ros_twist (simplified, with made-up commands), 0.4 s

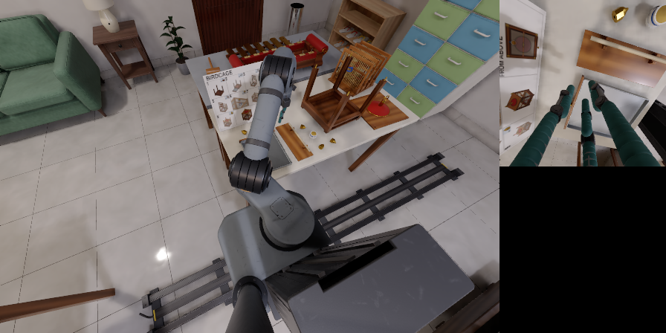R 571 -261 107, 0 1 -100, -52 -85 -1, 35. Base. Camera 1 143 803, 45 -20 -87, -41 -91 0

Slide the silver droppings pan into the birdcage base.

twist: {linear: {x: 0.000, y: 0.000, z: 0.000}, angular: {x: 0.00, y: 0.00, z: 0.00}}
gripper: {position: 0.035}
cmd_vel: {linear: {x: 0.001, y: 0.174}, angular: {z: -0.004}}
